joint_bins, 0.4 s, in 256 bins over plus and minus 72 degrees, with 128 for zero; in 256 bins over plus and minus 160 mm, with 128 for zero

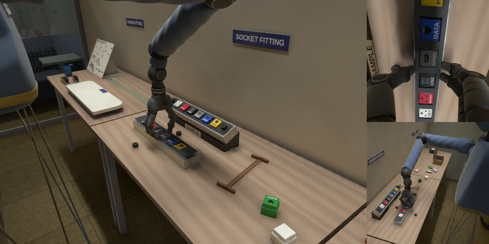R joints 88 22 -122 110 -60 -13 -4, 612 -54 845, 0 0 -100, -100 2 0, 56, tips 0 -40 176, 15 39 178, -15 39 178. Torso joints 855. Base. Camera 92 -992 1396, 51 75 -43, 82 -58 -4

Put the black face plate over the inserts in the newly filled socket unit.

128 128 128 128 128 128 128 69 128 128 128 128 128 128 128 128 128 128 128 128 128
